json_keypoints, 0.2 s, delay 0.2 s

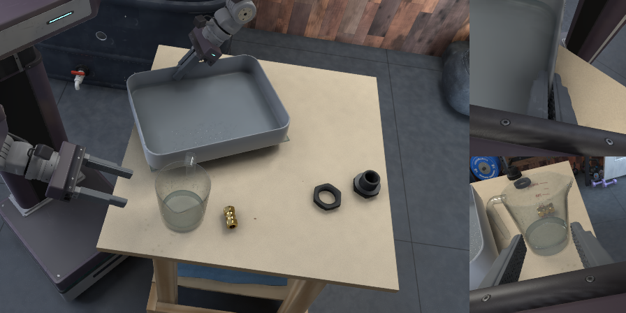R 473 -5 132, 68 63 -38, 68 -73 0, 60. L 224 358 49, -25 -63 -74, -90 44 -6, 4. Camera 938 -251 978, -35 47 -81, 70 70 10
{"right": {"points": [392.3, -80.6, 177.6, 446.1, 24.6, 132.2, 500.9, -34.2, 132.1]}, "left": {"points": [254.8, 433.5, 137.3, 213.7, 363.6, 48.1, 235.1, 353.2, 49.6]}}

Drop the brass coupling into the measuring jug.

{"right": {"points": [391.9, -81.3, 177.8, 445.7, 23.9, 132.5, 500.6, -35.0, 132.3]}, "left": {"points": [256.1, 433.1, 128.3, 215.0, 362.8, 39.5, 233.1, 354.0, 40.4]}}
